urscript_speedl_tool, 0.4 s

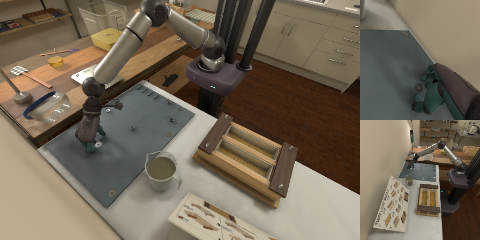R -300 619 382, 0 100 0, -22 0 -98, 20, tips 17 23 106, 17 72 107, 6 44 75, -10 40 66, -22 39 60. Base. Camera 625, 4 76 65, 100 -5 0

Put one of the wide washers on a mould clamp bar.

speedl(in_tool([-0.001, -0.001, 0.001, 0.00, 0.00, 0.00]), a=5)
rq_move(218)
set_thumb([0.000, 0.010, 0.002])
set_index([0.001, -0.013, 0.002])
set_middle([0.000, 0.000, 0.000])
set_ring([0.000, 0.000, 0.000])
set_little([0.000, 0.000, 0.000])
set_base([0.000, 0.000, 0.000])
